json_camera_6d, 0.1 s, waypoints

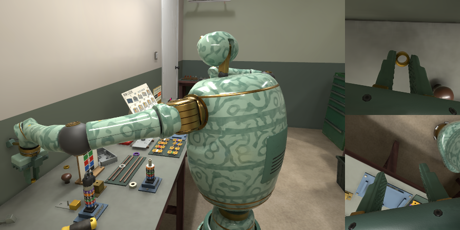R 256 -60 1388, -1 95 30, 51 26 -82, 50. L -545 245 865, -19 90 38, 42 -28 86, 21. Base. Camera 558, 0 -95 -30
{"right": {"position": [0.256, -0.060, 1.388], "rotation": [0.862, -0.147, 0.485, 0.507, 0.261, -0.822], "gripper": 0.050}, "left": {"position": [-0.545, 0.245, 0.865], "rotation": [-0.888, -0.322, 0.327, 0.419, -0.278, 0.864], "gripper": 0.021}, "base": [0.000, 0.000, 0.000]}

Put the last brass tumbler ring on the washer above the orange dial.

{"right": {"position": [0.256, -0.060, 1.388], "rotation": [0.863, -0.144, 0.485, 0.506, 0.265, -0.821], "gripper": 0.050}, "left": {"position": [-0.477, 0.211, 0.813], "rotation": [-0.774, -0.373, 0.512, 0.615, -0.246, 0.749], "gripper": 0.000}, "base": [0.000, 0.000, -0.001]}
